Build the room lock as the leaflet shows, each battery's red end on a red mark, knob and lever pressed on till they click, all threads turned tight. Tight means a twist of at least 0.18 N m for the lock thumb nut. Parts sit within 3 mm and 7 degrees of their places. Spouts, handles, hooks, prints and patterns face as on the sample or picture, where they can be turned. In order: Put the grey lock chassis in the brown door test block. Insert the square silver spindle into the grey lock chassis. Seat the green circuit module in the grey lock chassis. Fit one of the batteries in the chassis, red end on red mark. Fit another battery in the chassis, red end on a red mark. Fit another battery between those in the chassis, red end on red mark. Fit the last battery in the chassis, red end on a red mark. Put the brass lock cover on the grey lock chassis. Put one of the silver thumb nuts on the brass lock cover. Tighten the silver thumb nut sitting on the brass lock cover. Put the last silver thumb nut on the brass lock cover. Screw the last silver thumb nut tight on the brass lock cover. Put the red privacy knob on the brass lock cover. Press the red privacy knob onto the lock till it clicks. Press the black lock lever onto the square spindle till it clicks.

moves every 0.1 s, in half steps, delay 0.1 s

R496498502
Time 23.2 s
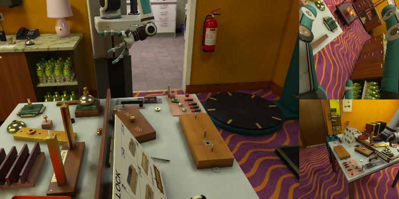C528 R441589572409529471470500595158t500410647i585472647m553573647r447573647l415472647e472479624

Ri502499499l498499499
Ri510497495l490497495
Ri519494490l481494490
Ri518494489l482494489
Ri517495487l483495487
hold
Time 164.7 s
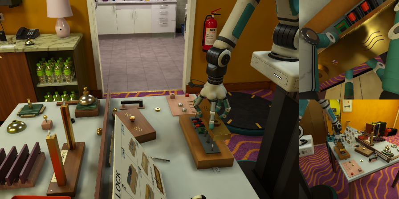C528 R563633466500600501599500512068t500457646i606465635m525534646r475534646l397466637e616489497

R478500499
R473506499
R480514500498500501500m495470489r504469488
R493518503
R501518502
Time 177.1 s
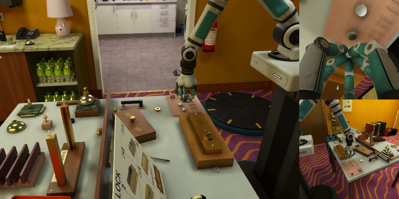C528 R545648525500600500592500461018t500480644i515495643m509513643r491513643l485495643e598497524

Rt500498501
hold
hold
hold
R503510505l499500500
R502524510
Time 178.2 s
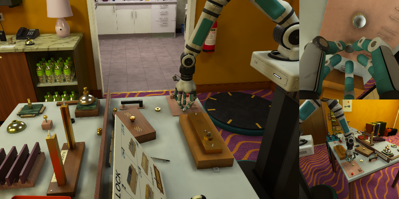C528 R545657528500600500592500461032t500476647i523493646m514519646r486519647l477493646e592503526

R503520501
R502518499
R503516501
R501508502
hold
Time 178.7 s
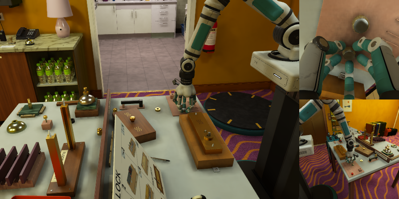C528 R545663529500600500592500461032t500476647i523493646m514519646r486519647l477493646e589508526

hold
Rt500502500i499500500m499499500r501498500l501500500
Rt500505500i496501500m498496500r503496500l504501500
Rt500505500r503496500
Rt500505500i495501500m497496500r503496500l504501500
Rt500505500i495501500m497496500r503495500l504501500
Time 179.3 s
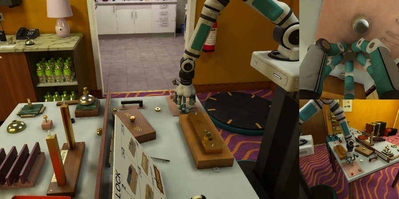C528 R545663529500600500592500461023t500481647i519494647m512516647r489516647l481494646e589508526

Rt500500499i495502500m499500500r500499500l504501500
R503500501t500502499i498501499m499498499r502497498l501500499
Rt500508496i491503495m494491495r507491494l509503495
Rt500514493i483505489m489485490r512484489l516506490
Rt500517491i478507486m486481486r515480485l521508487
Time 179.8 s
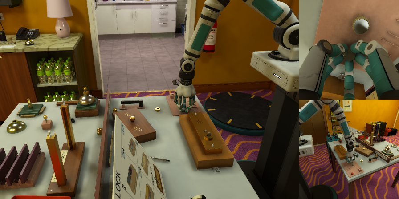C528 R545663529500600500592500461020t500482647i517495647m511515647r489515647l483494646e588508526

hold
R501490502
R501484502
R503476501i479505487
R503472501
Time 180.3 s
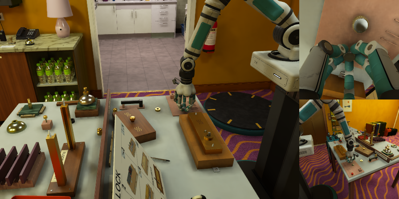C528 R545660529500600500592500461018t500484646i516495646m511514646r490514647l484494645e590506526

R502472499
R500474500
R501484502
hold
hold
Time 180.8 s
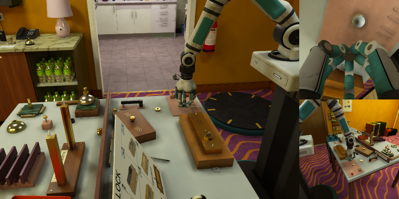C528 R545655529500600500592500461018t500484646i516495646m511514646r490514647l484494645e593502526

hold
hold
R504480489500498500500
R506462475500494500500
R511452448500486500500
R515452424500478500500m485482486l519509488
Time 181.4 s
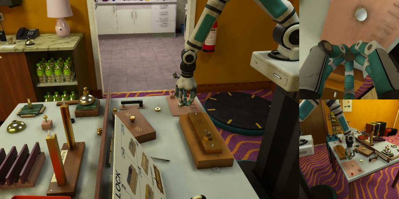C528 R546649523500600500594500465018t500484646i516495646m511514646r490514647l484494645e597498523

R516454406500472500500
R519460400500472500500
R519468398500472500500
R519472398499470498500
R518476397497470499500
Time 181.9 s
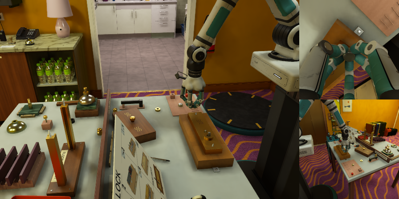C528 R550639496500600501600500491018t500484646i516495646m511514646r490514647l484495646e606492509

R518478397497470499500
R518480397498470501500
R520484396498470501500
R520488396499470498500
R518490397499470498500
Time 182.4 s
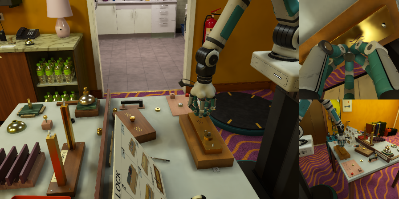C528 R555635467500600501598500520018t500484646i516495646m511514646r490514647l484495646e611492497

R520496396498470501500
R520502398498472501500
R519512400497472499500
R517524410497474499500
R511530439498482501500
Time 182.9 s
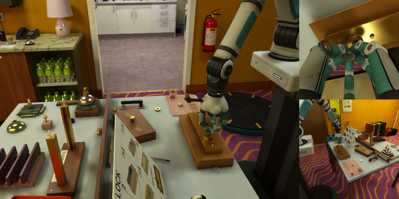C528 R559637441500600500590500543018t500484646i516495646m511514646r490514647l484495646e612496486

R507530468498490501500
R504518489
Ri479504487m484483486r515481485l518509488
hold
hold
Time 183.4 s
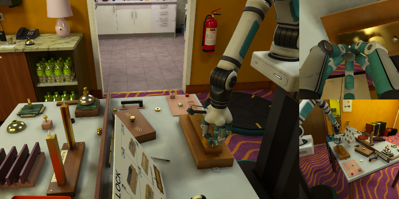C528 R561642434500600500587500549018t500484646i516495646m511514646r490514647l484495645e610502479

R499502503
R499508503
R500508504
R500506504
R502508504
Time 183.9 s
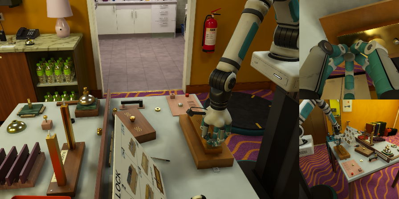C528 R560644435500600500587500549018t500484646i516495646m511514646r490514647l484495645e609503479

R501508502
R501508502
R501508502500504500500
R501504502500516500500
R501500502500534500500
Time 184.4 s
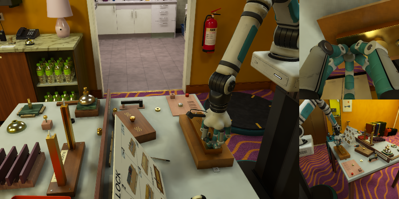C528 R560646435500600500589500545018t500484646i516495646m511514646r490514647l483495645e608504478

R501500502500558500500
R501500502500580500500
R501500502500594500500t500514492i480505488m483484486r514480485l519508488
R501500502501602502500
R501500502501606502500
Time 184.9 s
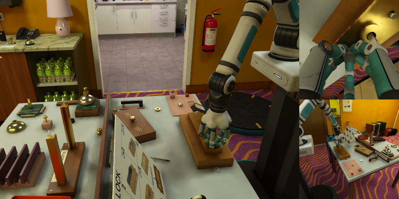C528 R560646435500600500598500483018t500484646i516495646m511514646r490514647l484495645e608504478

R501500502500606500500
R499500503500604500500
R499500503500604500500
R501500502501606502500
R498500501501606502500
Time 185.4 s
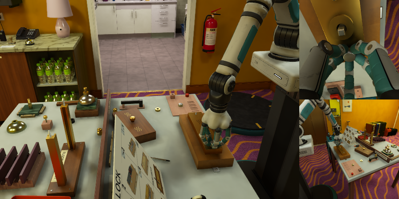C528 R560646435500600500541500409018t500484646i516495646m511514646r490514647l484495645e608504478

R498500501500606500500
R498500501498606501500
R498500501500606500500
R498500501500606500500
R498500501500606500500
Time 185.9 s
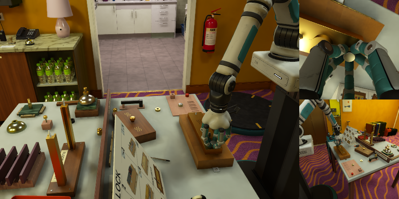C528 R560646435500600500447500415018t500484646i516495646m511514646r490514646l484495645e608505478

R499500503501604502500
R499500503501604502500
R499500503500606500500
R499500503498606501500
R499498503500606500500
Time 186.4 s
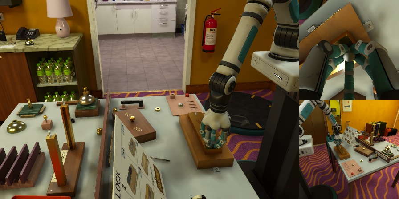C528 R560646435500600500400500505018t500483646i516495646m510514646r490514646l484494645e608504478

R499498503500606500500
R499500503500606500500
R499498503500606500500i480505487l518510488
R499498503500606500500
R499498503501604502500
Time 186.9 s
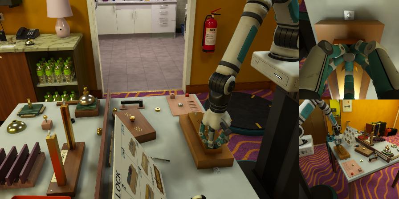C528 R560646434501600500440500580018t500483646i516495646m510514646r490514646l483494646e608505478

R499498503501604502500
R499498503498606501500t500513493i482505489m486485488r514483487l517509490
R500498504498606501500t500506497i492502496m493493495r507492495l508504496
R500498504500606500500t500499500i500499500m500499500r500499500l501500500
R499500503500586500500m500501500r500500499l500500499
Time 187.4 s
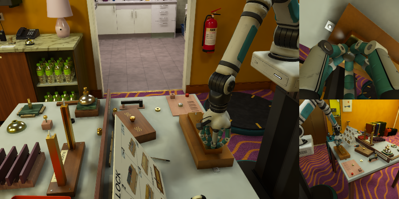C528 R560646435501600500542500591020t500482647i516494646m511514646r489515647l482494646e608504478

R499500503501544502500i501500500m500501500r500500499l500500499
R501500502501514502500t500499499m500501499r500500499l500500499
Rt500498500i502500500m501501500r500501500l499500500
R501498502500500500500t500496500i503499500m502503500r499502500l497499500
Rt500497500m502503500r498502500
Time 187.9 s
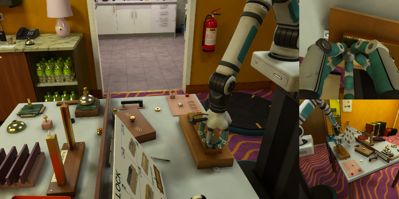C528 R560646435500600500559500581024t500480646i518494646m511516646r488516647l480494646e608505478

Rt500499500m501501500
R502498504r500501500l501500500
hold
R504496503500488500500
R505494502500472500500
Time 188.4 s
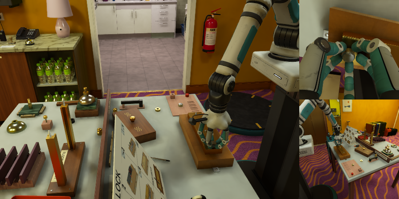C528 R560646435500600500556500583028t500478646i520493646m513518646r487518647l480493646e608504478

R504494500500442500500r500499500
R503496501500414500500t500499500r499500500
R501496502500398500500i501500500m501501500l499500500
R502498504500394500500
R502498504500394500500
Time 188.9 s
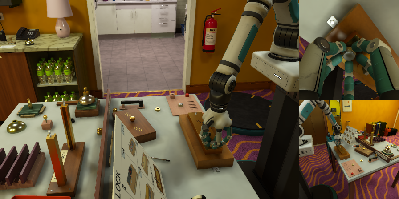C528 R560646435500600501482499598029t500478646i521493646m513518646r486518647l479493646e609504478

R501498502499394498500l499500501
R503498501499392498500
R503498501498392501500i501500500
R501498502498394501500
R502498504500394500500
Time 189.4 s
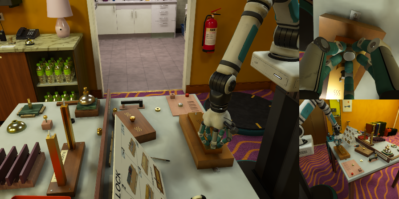C528 R560646434500600500408500538030t500478646i522493646m513519646r486518647l478493647e609504478

R502498504500394500500
R501498502500392500500
R501498502500392500500
R503498501500394500500
R503498501500394500500
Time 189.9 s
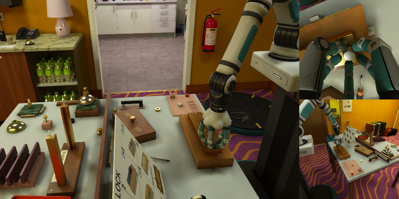C528 R560646435500600500413500451030t500478646i522493646m513519646r486518647l478493647e608504478

R501498502500394500500
R502498504500394500500
R502498504500392500500
R501498502500392500500
R501498502500394500500
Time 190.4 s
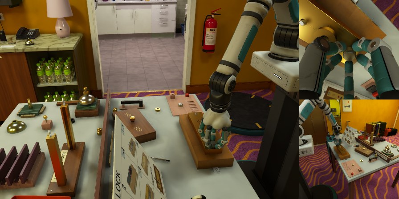C528 R560646435500600500494500400030t500478646i522493646m513519646r486518647l478493647e608504478

R503498501500394500500
R503498501498394501500
R503498501498392501500
R502498504500392500500
R502498504500394500500
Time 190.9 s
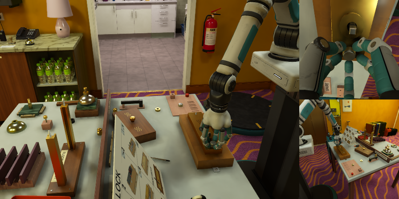C528 R561646434500600500580500441030t500478646i522493646m513519646r486518647l478493647e608504478

R501498502500394500500
R501498502500394500500t500502501i498500501m499499501r502498500l503501500
R501498502500392500500t500505501i496501501m498497501r504496500l505502500
R502500504498404501500t500505500i495501500m497496500r504496500l505502500
R504500503498448501500t500506500i494502500m497495500r504495500l506502500
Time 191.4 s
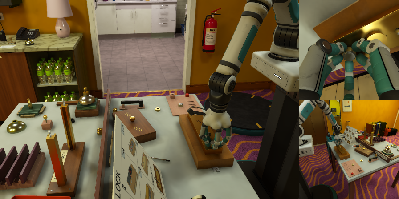C528 R560646434500600500591500542023t500481647i519494647m512516647r488516647l482494647e608504478

R504498503500496500500t500503499i494502499m497495499r501499499l501500499
R502498504500534500500i497501498m498498498r503497498l503501498
R502500504500562500500t500509495i488504493m493491494r508490493l512504493
R503498501500584500500t500514491i482507488m489486489r512484488l520506488
R503498501500596500500t500514492i482507489r512484489
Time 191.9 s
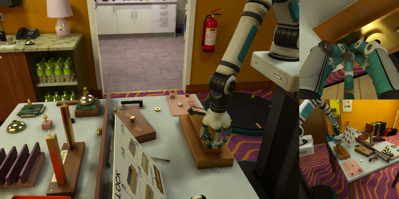C528 R560646435500600500600500508018t500483647i517494647m511514646r489514647l483495646e608504478

R501496502500602500500t500515491i480507487m488484488r513483487l521506487
R502496504500604500500t500516491i478508486m487483487r514481486l522506486
R503496501500604500500
R503496501500604500500
R501496502500604500500
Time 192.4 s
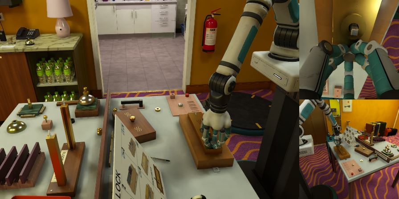C528 R560647435500600500563500423018t500484646i516494646m510514646r489513646l484495646e608504478

R501496502500604500500
R501496502500604500500
R501496502500604500500
R501496502500604500500
R501496502500604500500m486483487l522505487
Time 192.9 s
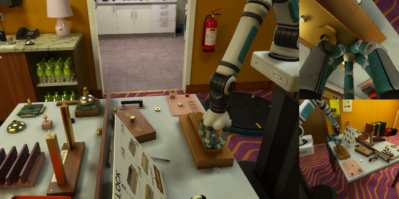C528 R560647435500600500481500402018t500484646i516494646m510514646r489513646l484495646e608505478

R501496502500604500500
R501496502500604500500
R501496502500604500500
R501496502500604500500
R501496502501604502500
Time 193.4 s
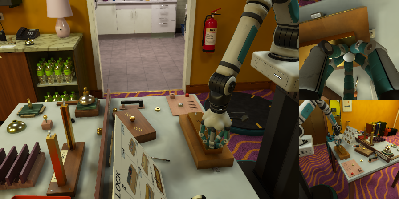C528 R561647435501600500408501460018t500484646i516494646m510514646r489513646l484495646e608505478

R501496502501604502500
R501496502498604501500
R502496504498604501500
R502496504500604500500
R501496502500604500500
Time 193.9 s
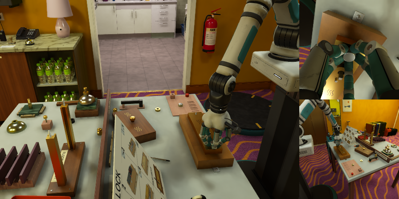C528 R561647434500600500421500561018t500484646i516494646m510514646r489513646l484495646e608505478

R502496504500604500500
R502496504500604500500m486484487r515482486l523504486
R502496504501604502500
R502496504501604502500t500515492i480508487m488485489r514484488l521504488
R502496504500604500500t500507496i491504495m494493495r506493495l510502495
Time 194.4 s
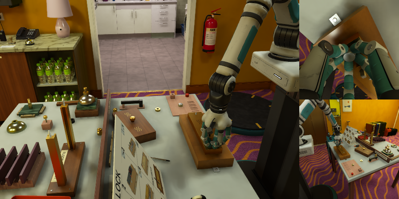C528 R560647434500600500506500600018t500484646i516494646m510514646r489513646l484495646e608504478

R502496504500604500500t500499500i499500500m500499500r500499500l500501500
R501496502500582500500i501500500m500501500r500501500l499500500
R503496501500540500500m500501500
Rt500500499i501500499m500501499r500500499l500500499
Rt500499499i501500499m501501499r499501499l499499499
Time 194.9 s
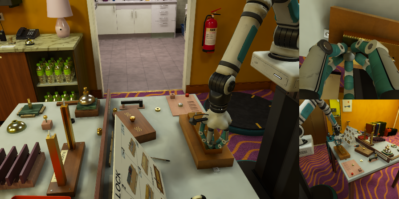C528 R560646435500600500559500581022t500481647i519493647m511516647r488515647l481494647e608504478

Rt500496499i504499499m502503499r497503499l497498499
Ri503499500l497498500
R502498504t500498500i501500500m501501500r499501500l499500500
R502498504500488500500m500500501r500501501l499500501
R501496502500472500500m500500501
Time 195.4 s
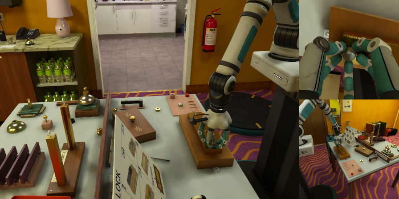C528 R561646435500600500556500583029t500478646i521493646m513518646r486518646l479493646e608504478

R501494502500444500500
R501496502498414501500
R504498503498398501500r501500500
R504498503500394500500i501500501
R501498502500392500500
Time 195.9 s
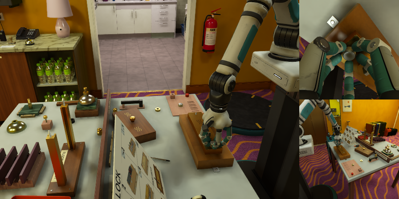C528 R561646435500600500482500598029t500478646i521493646m513518647r487518647l478493647e608504478

R501498502500392500500
R501498502500394500500
R501498502500394500500
R501498502500394500500
R504498503500394500500
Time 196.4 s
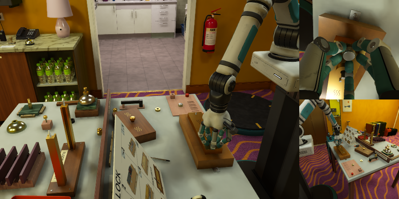C528 R560646435500600500412500547029t500478646i522493647m513518647r487518647l478493647e608504478

R504498503500392500500
R501498502500392500500
R501498502500394500500
R501498502500394500500
R503498501499394498500
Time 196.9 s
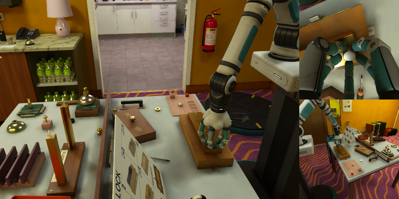C528 R560646435500600501418500443029t500478646i522493647m513518647r487518647l479493647e608504478

R501498502499392498500
R502498504500392500500
R502498504498394501500
R503496501498394501500
R501498502500394500500
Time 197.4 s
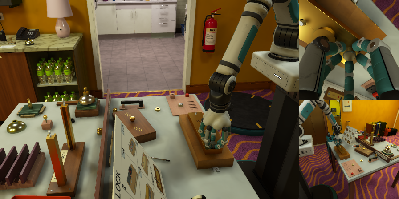C528 R560646435500600500503500400029t500478646i522493647m513518647r487518647l479493647e608504478

R501498502500392500500
R501498502500392500500
R503498501500394500500
R504498503500394500500
R502498504498394501500
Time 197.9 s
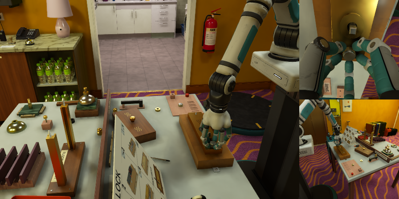C528 R561646435500600500586500449029t500478646i522493647m513518647r487518647l479493647e608504478

R501498502498394501500
R501498502500392500500t500502501i496501500m498498500r502497500l503501500
R501500502500392500500t500504501i494501500m497496500r503495500l506502500
R503500501498404501500t500505500m497496500r503495500
R504498503498448501500t500506500i494502500m497496500r502497500l506502500
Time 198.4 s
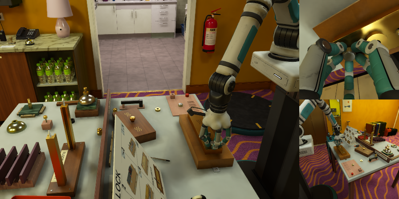C528 R560646434500600500594500535023t500480647i518494647m511516647r488515647l482494647e608505478

R502498504500496500500t500502499i497501498m499498499r502498498l503501498
R502498504500536500500t500508495i488504493m494491494r508491493l511504493
R502500504500562500500t500513492i480507487m489484488r513484488l519506487
R501498502500582500500t500516490i477508484m486482485r515481485l523507484
R501496502500596500500t500515491m487482487l522506486
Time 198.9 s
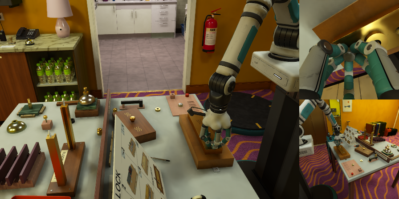C528 R560647434500600500600500508018t500483646i516494647m510514646r489513646l484495646e608505478

R502496504500604500500i478509485r514482486
R502494504501604502500m487483487
R503496501501604502500
R503496501500604500500
R501494502500604500500
